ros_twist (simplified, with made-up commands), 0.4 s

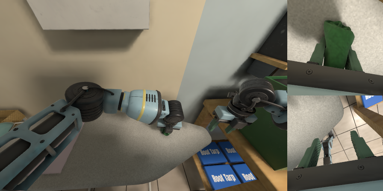R 400 -327 1003, 0 1 -100, -11 -99 -1, 60. L 457 -113 893, 20 -2 -98, -10 -100 0, 33. Base. Head 2 40. Camera 162 3 1391, 76 2 -65, 3 -100 0

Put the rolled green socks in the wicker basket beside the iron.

right_twist: {linear: {x: 0.000, y: 0.000, z: 0.000}, angular: {x: 0.00, y: 0.00, z: 0.00}}
right_gripper: {position: 0.060}
left_twist: {linear: {x: -0.002, y: 0.001, z: 0.010}, angular: {x: 0.00, y: 0.01, z: 0.01}}
left_gripper: {position: 0.014}
cmd_vel: {linear: {x: 0.000, y: 0.000}, angular: {z: 0.000}}
head: {pan: 0.00, tilt: 0.00}
